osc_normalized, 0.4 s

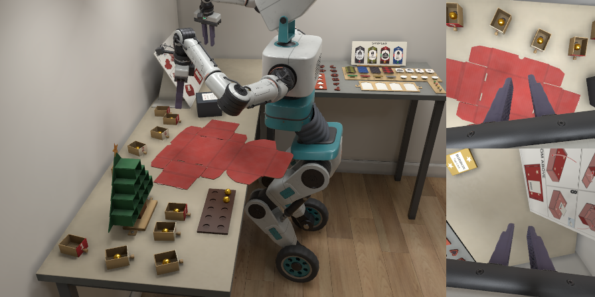R 526 -305 1016, 7 -27 -96, 98 -16 12, 26. L 398 385 991, 19 -2 -98, 35 -93 8, 31. Base. Camera -248 1725 1649, 29 -81 -50, -95 -32 -3

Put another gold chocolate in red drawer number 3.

[0.000, 0.000, 0.000, 0.000, 0.000, 0.000, 0.59, -0.289, 0.480, -0.352, -0.149, 0.122, 0.548, 0.52, 0.000, 0.000, 0.000]
